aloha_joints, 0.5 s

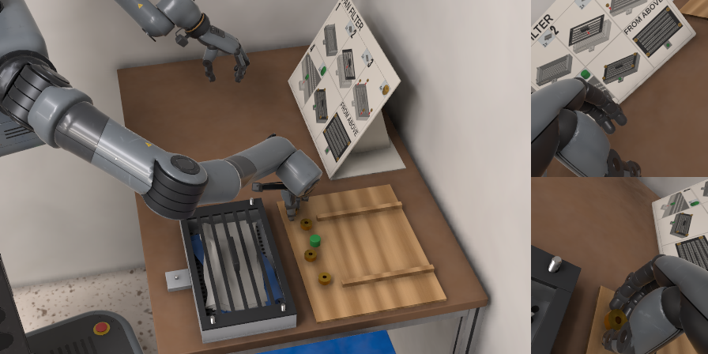R joints 44 65 -67 90 103 -36 -45, 569 -245 25, 0 0 -100, 47 88 0, 21, tips 17 26 124, 25 65 125, 6 62 125, -13 41 66. L joints 67 68 -88 118 40 -47 67, 573 131 154, -1 2 -100, -95 32 2, 46, tips 17 -16 124, 26 -78 125, 6 -78 125, -15 -78 121. Torso joints 759. Base. Camera -52 -1447 1307, 32 68 -66, 90 -43 -1
[1.162, 1.195, -1.537, 2.055, 0.691, -0.818, 1.177, 0.48, 0.017, -0.016, 0.124, 0.026, -0.078, 0.125, 0.006, -0.078, 0.125, -0.015, -0.078, 0.121, 0.776, 1.132, -1.176, 1.572, 1.790, -0.634, -0.785, 0.22, 0.017, 0.026, 0.124, 0.025, 0.065, 0.125, 0.006, 0.062, 0.125, -0.013, 0.041, 0.066, 0.759, 0.000, 0.000, 0.000]

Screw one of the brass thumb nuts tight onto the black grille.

[1.161, 1.196, -1.537, 2.057, 0.690, -0.818, 1.178, 0.48, 0.017, -0.015, 0.124, 0.026, -0.078, 0.125, 0.006, -0.079, 0.124, -0.015, -0.079, 0.121, 0.801, 1.195, -1.138, 1.644, 1.818, -0.702, -0.785, 0.03, 0.018, 0.040, 0.120, 0.025, 0.059, 0.122, 0.006, 0.057, 0.122, -0.013, 0.041, 0.061, 0.759, 0.000, 0.000, 0.000]
